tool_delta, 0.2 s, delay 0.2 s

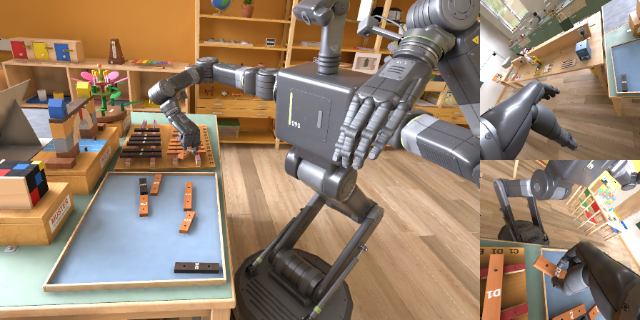R -154 475 1034, 0 100 0, 89 0 -46, 10, tips 15 30 124, 15 65 125, 6 44 68, -10 41 60, -22 41 54. L 206 183 447, 0 100 0, 76 0 65, 96, tips 15 12 123, 21 -106 124, 4 -106 125, -13 -107 122, -28 -104 102. Base. Camera 586, 3 44 90, 100 -7 0

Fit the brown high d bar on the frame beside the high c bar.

R569419500500500528490t500505499i500494499m500500500r500500500l500500500 L500500500 B500500500
